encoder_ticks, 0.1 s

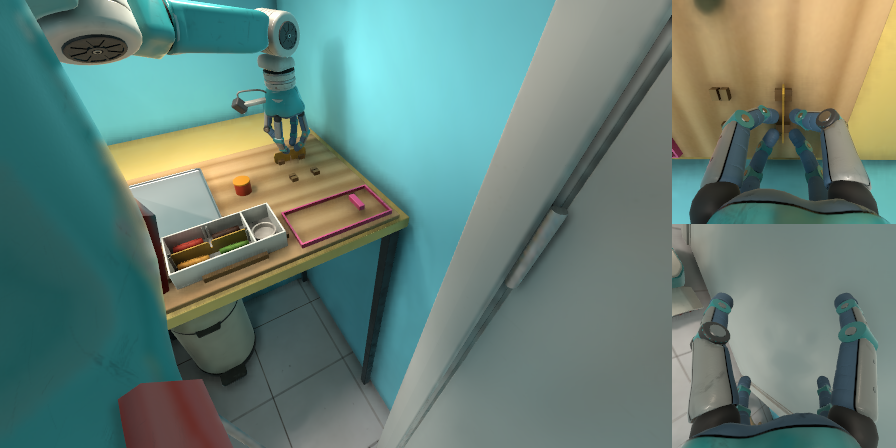R joints -28 7 9 64 110 -28 -46, 189 -365 689, 73 16 -66, 38 -91 20, 126, tips 0 -73 123, 72 0 123, 0 72 123, -72 0 123. L joints 23 53 -16 55 58 -78 -67, 424 606 908, 2 0 -100, -60 80 -1, 21, tips 0 17 123, 17 0 123, 0 -17 123, -17 0 123. Torso joints 637. Base. Head 52 43. Camera 127 65 1237, 45 57 -68, 78 -62 0
1729,2124,2146,2778,3303,1726,1524,126,0,-73,123,72,0,123,0,72,123,-72,0,123,2307,2654,1864,2670,2709,1165,1290,21,0,17,123,17,0,123,0,-17,123,-17,0,123,637,0,0,2048,2634,2538

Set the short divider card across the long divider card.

1728,2124,2146,2778,3304,1725,1524,126,0,-73,123,72,0,123,0,72,123,-72,0,123,2310,2642,1859,2648,2704,1182,1281,21,0,18,124,17,0,124,0,-18,123,-17,0,124,637,0,0,2048,2633,2537
